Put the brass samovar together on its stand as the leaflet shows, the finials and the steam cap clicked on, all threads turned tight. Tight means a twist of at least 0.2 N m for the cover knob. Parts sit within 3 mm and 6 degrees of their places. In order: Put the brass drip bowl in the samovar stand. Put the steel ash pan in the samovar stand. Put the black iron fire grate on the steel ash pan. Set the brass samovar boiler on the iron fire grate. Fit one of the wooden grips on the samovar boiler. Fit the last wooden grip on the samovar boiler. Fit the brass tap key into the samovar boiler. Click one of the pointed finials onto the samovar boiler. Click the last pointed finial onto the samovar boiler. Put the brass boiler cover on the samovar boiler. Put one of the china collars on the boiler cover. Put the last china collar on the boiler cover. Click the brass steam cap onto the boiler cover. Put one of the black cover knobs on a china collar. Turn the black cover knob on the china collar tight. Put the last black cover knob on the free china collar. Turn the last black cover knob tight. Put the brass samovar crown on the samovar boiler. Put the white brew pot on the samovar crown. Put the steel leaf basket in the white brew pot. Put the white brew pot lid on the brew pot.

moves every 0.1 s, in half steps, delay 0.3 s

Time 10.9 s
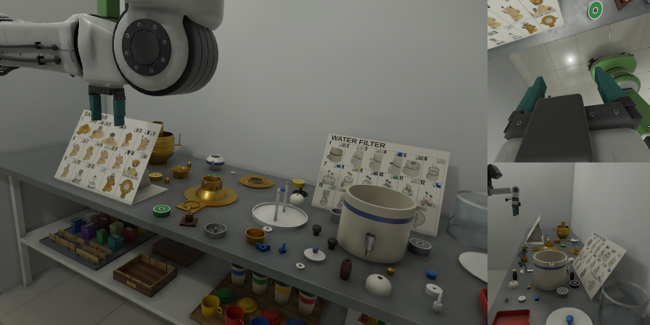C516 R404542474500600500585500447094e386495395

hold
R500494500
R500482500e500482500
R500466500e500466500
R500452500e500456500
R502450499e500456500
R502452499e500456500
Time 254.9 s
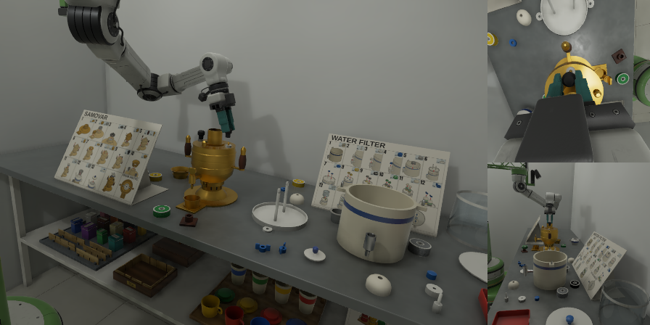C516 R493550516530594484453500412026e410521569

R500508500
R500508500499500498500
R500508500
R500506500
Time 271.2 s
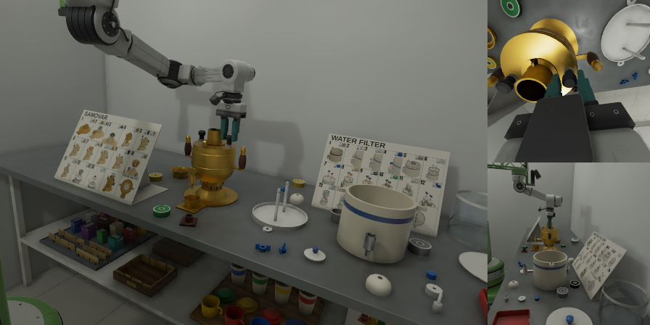C516 R493558517500600500592500462032e430507569

R500498500500500500494
hold
hold
hold
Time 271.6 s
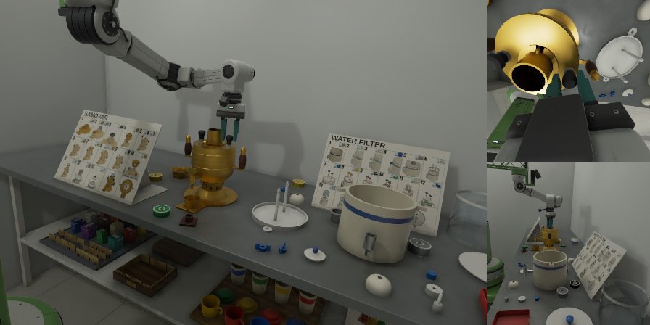C516 R493558517500600500600500491032e429508568

hold
R499500498500500500494
hold
R499500498500500500494
R500500500500508500500
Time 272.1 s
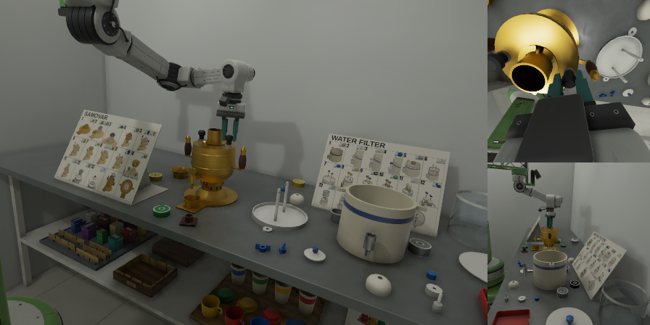C516 R493557517500600500600500490027e429508568

R500500500500546500500
R500500500500586500500
R500500500500606500500e507466510
R500500500500610500500
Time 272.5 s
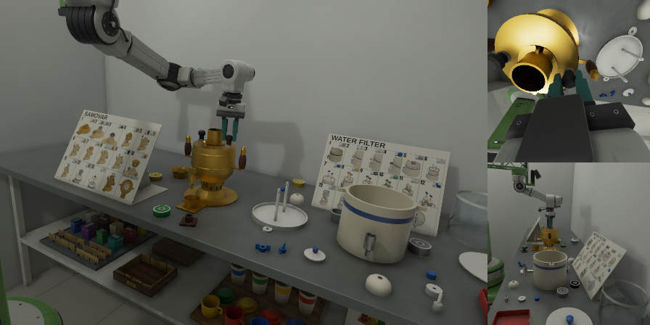C516 R493557517500600500599500484026e429507569

R500500500502610499500
R500500500500610500500e507470507
R500500500500612500500
R498500501500612500500
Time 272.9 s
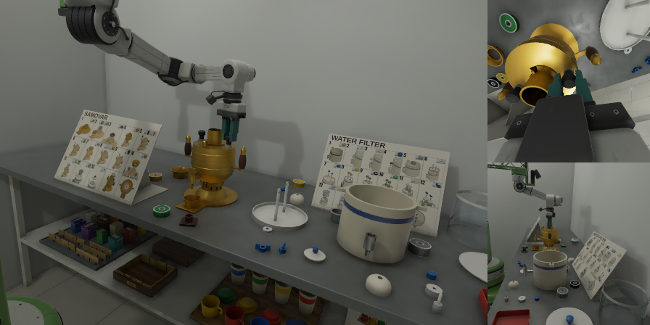C516 R493558517500600500568500427026e430502570

R498500501500612500500e505472504
R500500500500610500500
R500500500500610500500
R500500500500612500500e507474503
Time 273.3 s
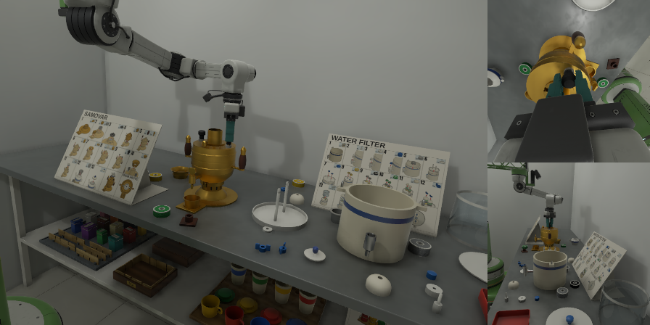C516 R493558517500600500483500402026e432495572

R500500500500612500500
R500500500500610500500
R500500500500610500500e504480502
R500500500500612500500
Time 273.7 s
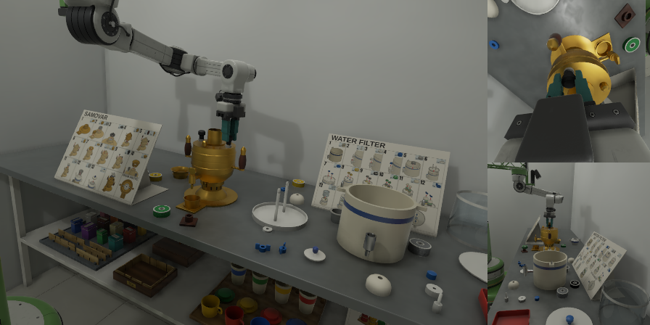C516 R493558517500600500422500437026e433491572

R500500500500612500500
R500500500500610500500e506484498
R500500500500610500500
R501500502500612500500e504484499
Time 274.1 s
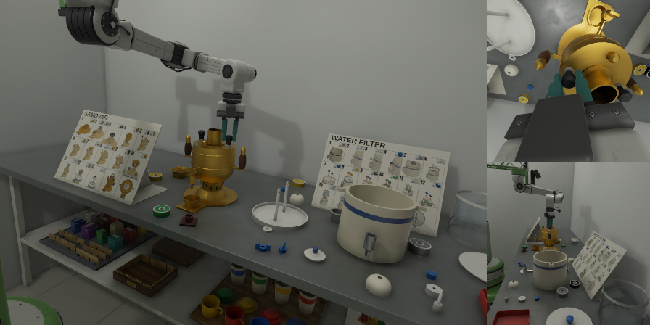C516 R493558517500600500401500514026e434487572

R500500500500612500500
R500500500500610500500e504484499
R500500500500610500500
R502500499500604500500
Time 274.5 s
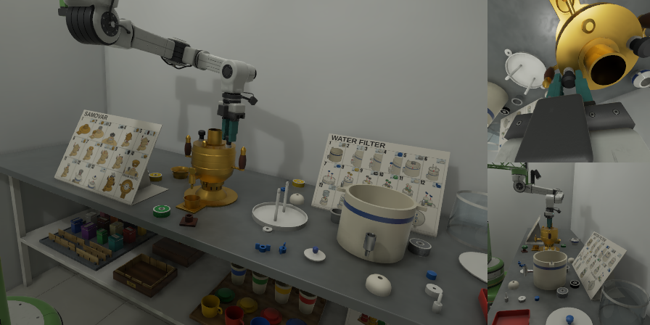C516 R493558517500600500442500582026e434484573

R502500499500566500500e503488501
R500500500500526500500
hold
hold
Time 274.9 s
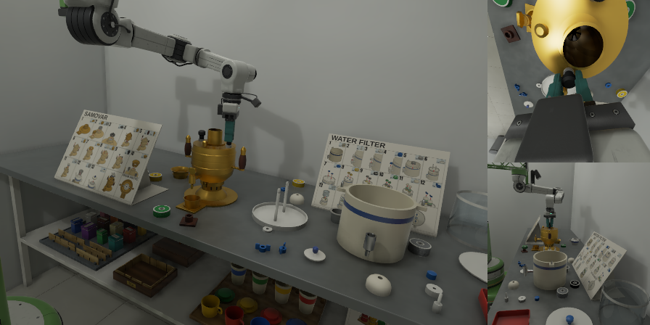C516 R493558517500600500518500598026e435482572

R500500500500498500510
R500500500500498500506
R500500500500500500500
hold
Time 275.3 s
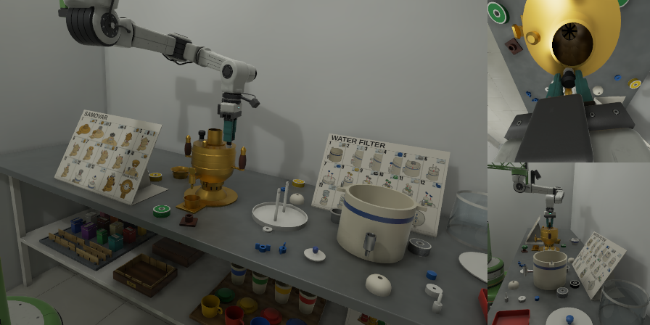C516 R493558517500600500529500596026e435480572

hold
hold
R499500498500492500500
R499500498500454500500
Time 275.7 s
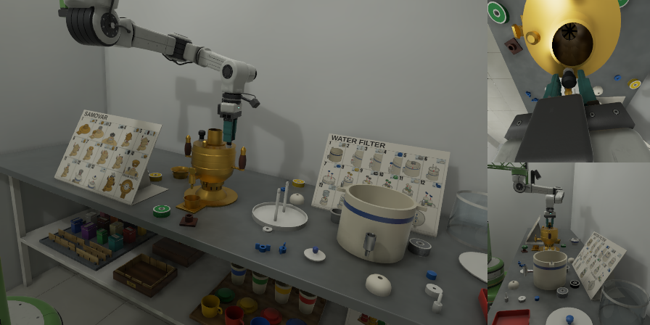C516 R493558517500600500529500596032e435480572

R500500500500414500500
R500500500500394500500e497512499
R500498500500390500500
R500498500500388500500
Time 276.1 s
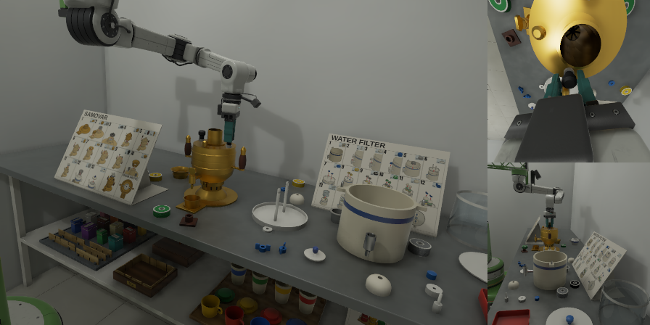C516 R493558517500600500507500600032e435481572

R500500500500388500500e499514498
R499500498502390499500
R502498499502390499500e501514497
R500500500500388500500
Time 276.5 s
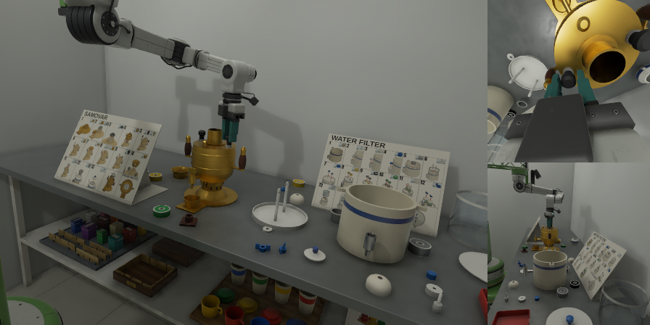C516 R493558517500600500432500573032e434485573

R500500500500388500500e497514499
R499500498500390500500
R500498500500390500500
R500500500500390500500e496518498
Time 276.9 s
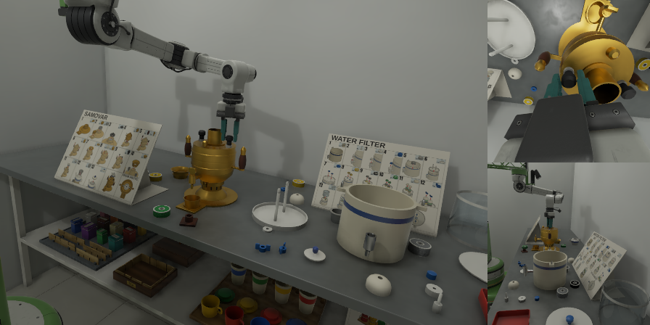C516 R493558517500600500400500500032e433488572

R500500500500388500500
R500500500500388500500
R498500501500390500500e494520499
R500498500500390500500
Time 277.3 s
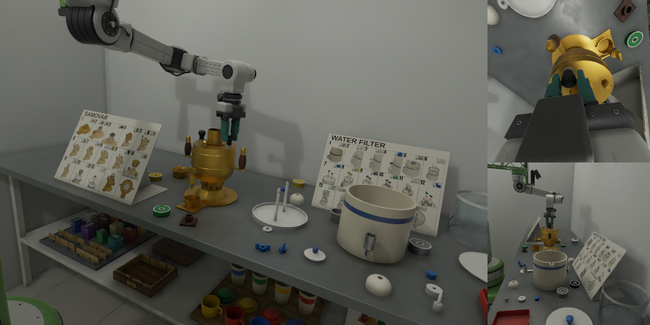C516 R493558517500600500431500428032e433492572

R499498498500390500500
R499500498500388500500e495526493
R500500500500388500500
R500500500500390500500e497526492
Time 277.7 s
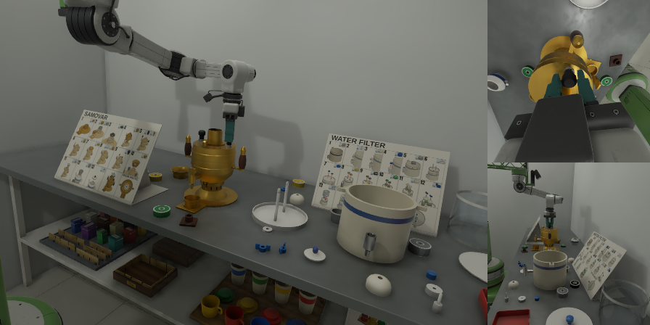C516 R493558517500600500516500401032e431498571

R500500500500390500500
R500500500500390500500e496528491
R500500500500396500500
R499500498500434500500
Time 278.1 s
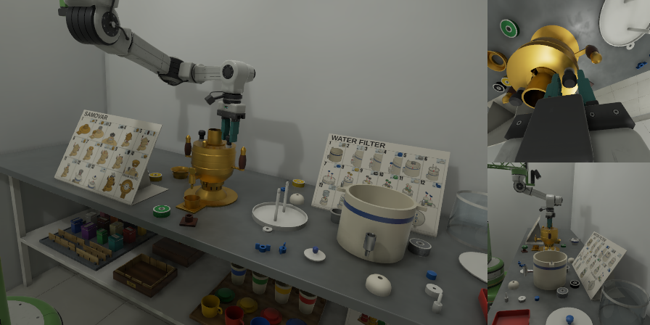C516 R493558517500600500577500436032e430503570

hold
R500498500500496500500
R500498500500500500494
hold
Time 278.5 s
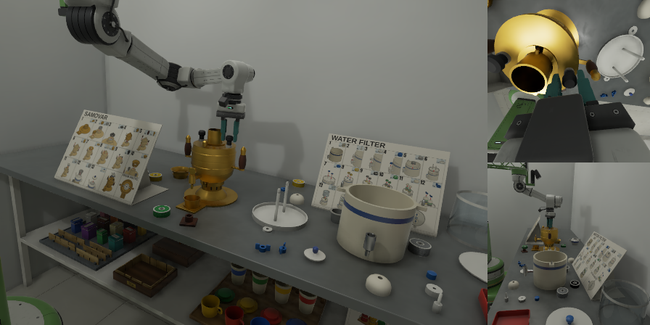C516 R493558517500600500600500490032e429508568

hold
R500500500500500500494
R500500500500500500494
hold
R500500500500508500494
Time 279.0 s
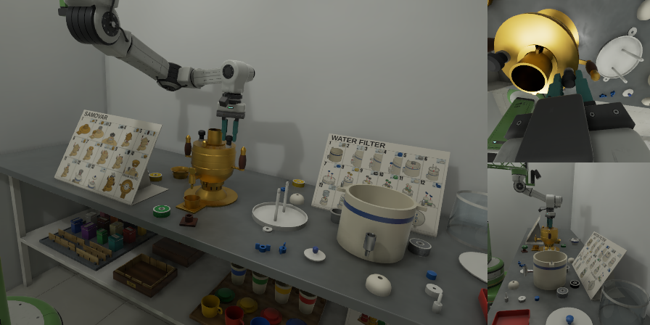C516 R493558517500600500600500490026e429508568

R500500500500546500500
R500500500500586500500e507468510
R500500500500606500500
R500500500500610500500
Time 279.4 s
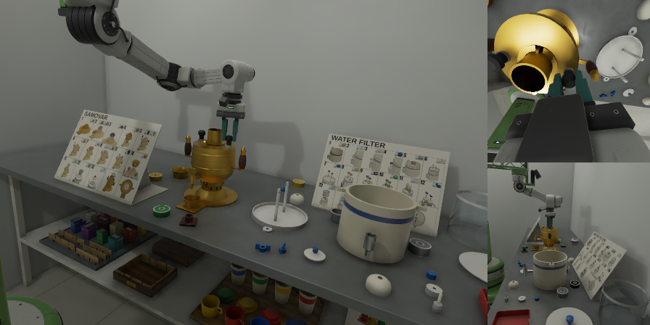C516 R493558517500600500599500488026e429508568

R500500500500612500500e507468507
R500500500500612500500
R500500500502610499500
R500500500502610499500e505472507
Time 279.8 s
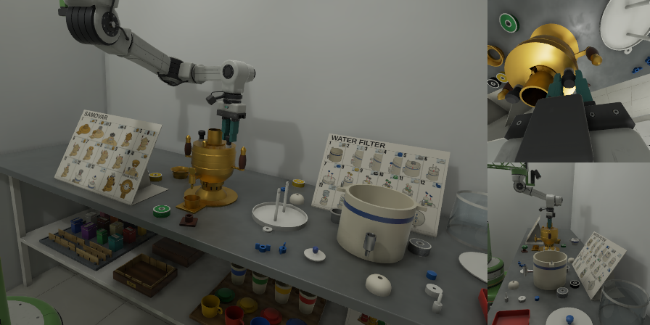C516 R493558517500600500568500427026e430502570

R500500500500612500500
R500500500500612500500
R500500500500610500500e505474504
R500500500500610500500
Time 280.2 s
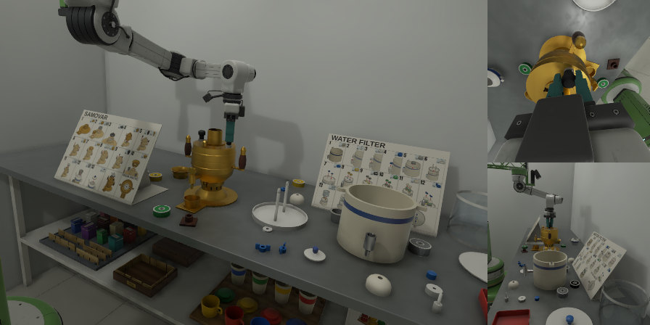C516 R493558517500600500493500400026e432496572

R500500500500610500500
R500500500500612500500e504478502
R500500500500612500500
R500502500500610500500
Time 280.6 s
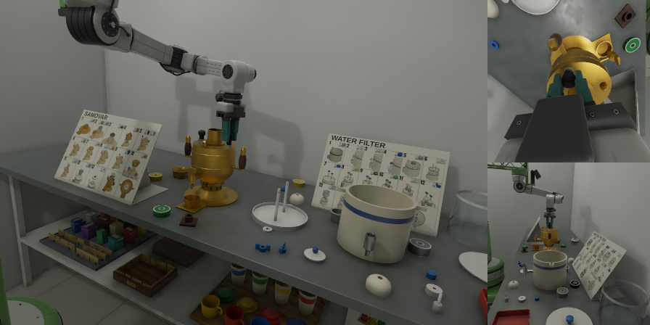C516 R493558517500600500422500437026e433491572

R500502500500610500500e504480502
R500502500500612500500
R500502500502612499500
R500502500502612499500e503484501
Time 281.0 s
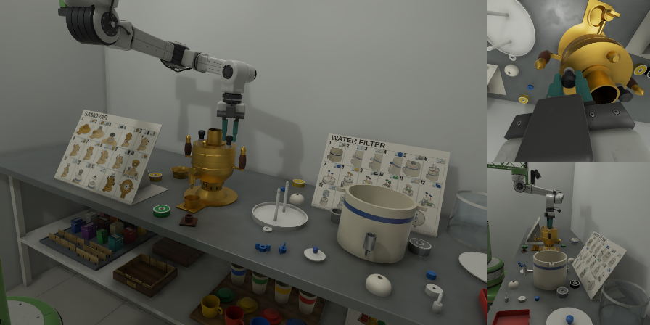C516 R493558517500600500401500513026e433488572

R500502500500612500500
R500502500500610500500
R500502500500610500500e504484499
R500502500500604500500
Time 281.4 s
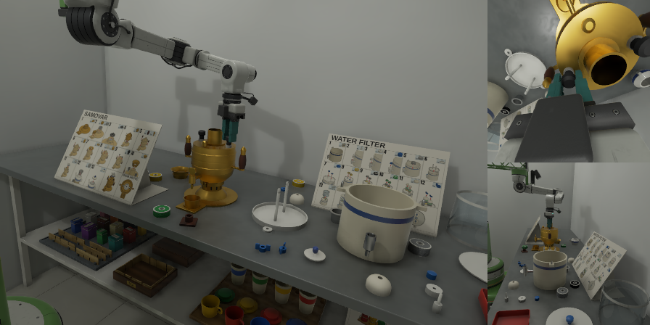C516 R493558517500600500451500587026e435483573

R500502500500566500500
R500502500500524500500
hold
R500502500500500500500
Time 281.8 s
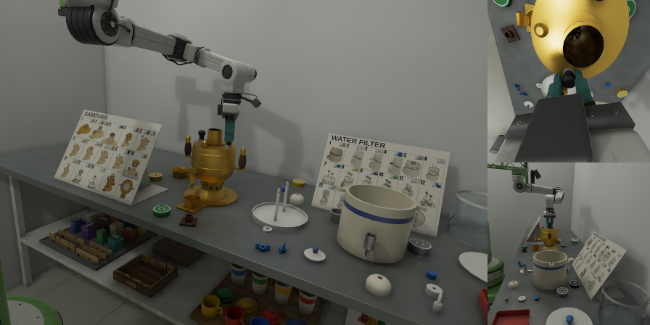C516 R493558517500600500518500598026e435481572

hold
R500502500500500500510
R500502500500500500506
hold
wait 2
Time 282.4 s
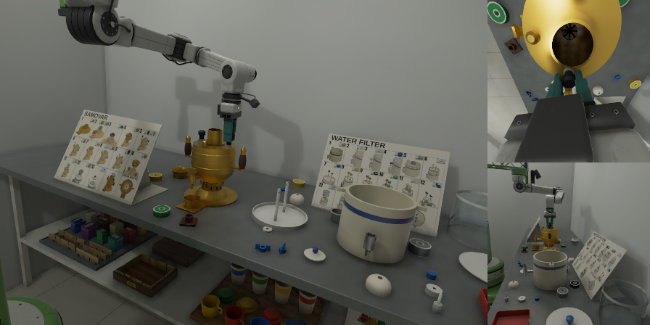C516 R493558517500600500529500596026e435481572

hold
R500498500500492500500
R499498498500454500500
R499498498500412500500e499510498
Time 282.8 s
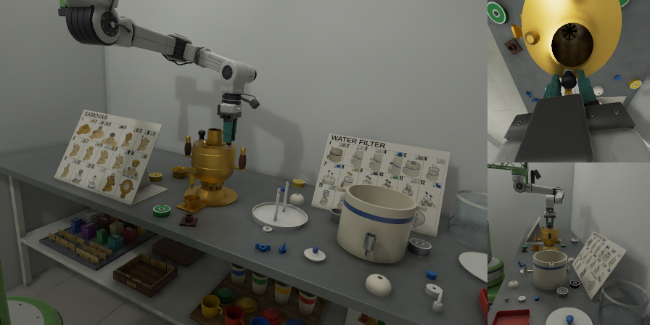C516 R493558517500600500529500596032e435481572

R500500500500392500500
R500500500500390500500e499512498
R500500500500390500500
R500498500500390500500e498508501
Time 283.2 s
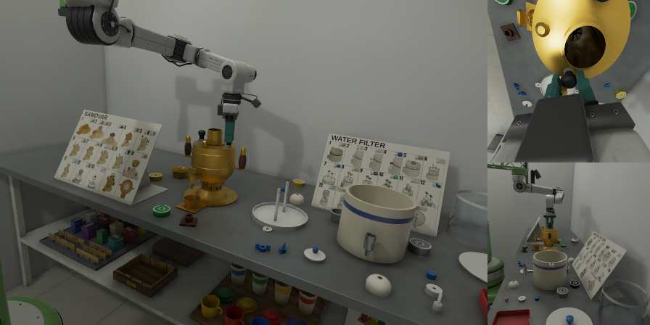C516 R493558517500600500497500600032e435482572

R500500500500388500500
R499500498500388500500
R499498498500390500500
R500500500501390502500e499514498
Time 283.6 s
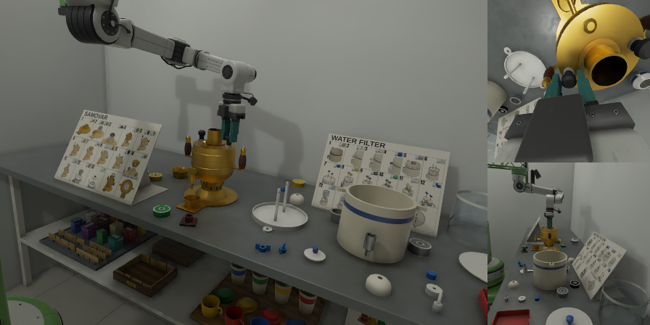C516 R493558517500600500425500566032e434485573

R500500500500388500500
R500500500502388499500
R500500500500390500500e498518497
R500500500500390500500
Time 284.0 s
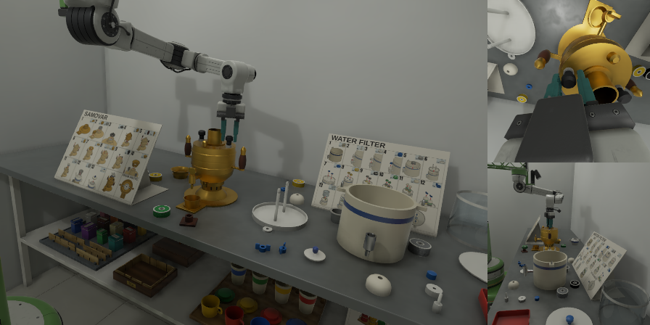C516 R493558517500600500400500491032e433489572

R500498500500388500500
R500500500500388500500e497524495
R500500500500390500500
R500500500500390500500e496518498
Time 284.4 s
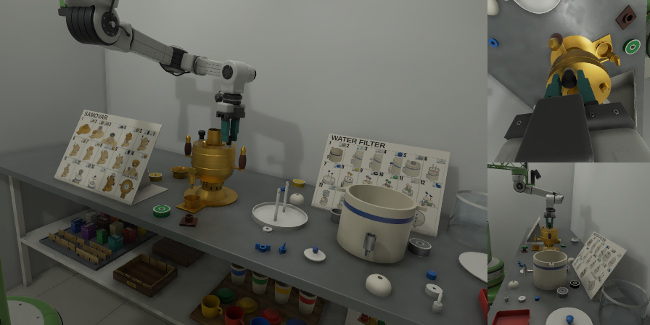C516 R493558517500600500439500421032e432493572

R499500498500390500500
R499498498500390500500
R500498500500388500500e494526495
R500500500500388500500
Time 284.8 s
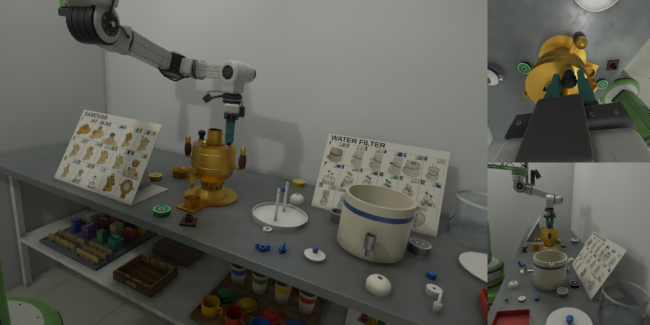C516 R493558517500600500516500401032e431498571

R500500500500390500500
R499500498500398500500e496530491
R500500500500434500500
hold
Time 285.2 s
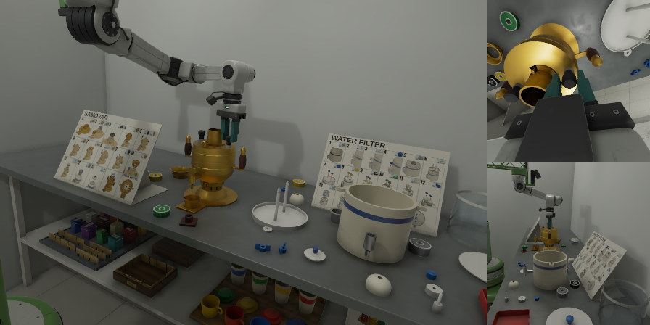C516 R493558517500600500583500444032e430503570

R500500500500496500500
R499500498500500500494
hold
hold
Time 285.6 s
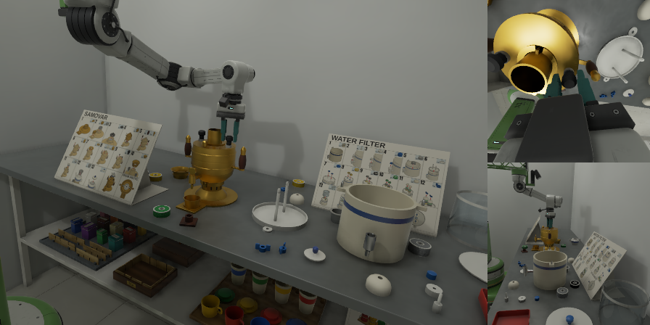C516 R493558517500600500600500490032e429508569

hold
R500498500500500500494
hold
R500498500500508500494
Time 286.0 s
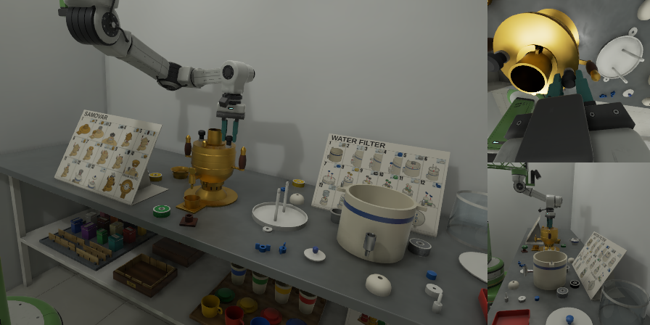C516 R493558517500600500600500490027e429508569

R500498500500546500500
R500498500500586500500e506472508
R500500500500606500500
R500500500500610500500e506466508
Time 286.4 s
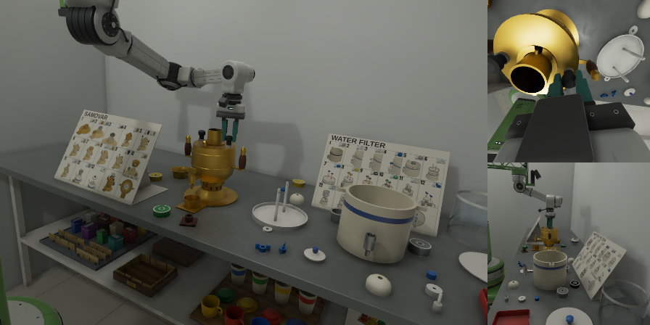C516 R493558517500600500599500484026e429508569

R500500500500612500500
R500500500500612500500
R500500500500610500500e506474505
R500500500500610500500
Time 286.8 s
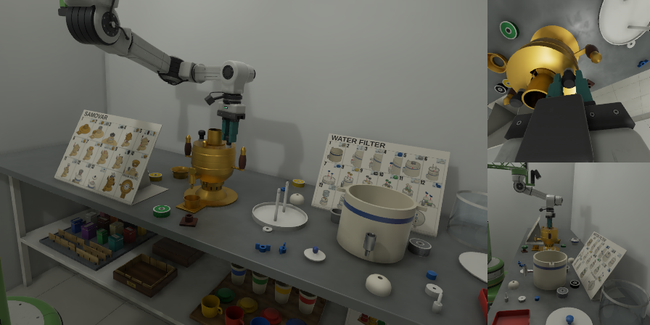C516 R493558517500600500560500420026e430502570

R500500500500612500500e506470505
R500500500500612500500
R499500498500610500500
R500498500502610499500e505474504
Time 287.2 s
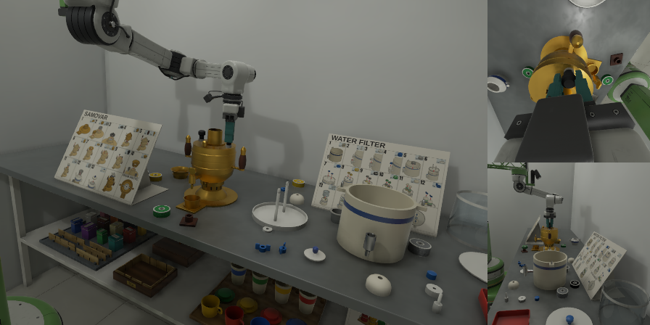C516 R493558517500600500483500401026e432496572

R500498500500612500500
R500498500500612500500
R500498500500610500500e504478502
R499496498500610500500
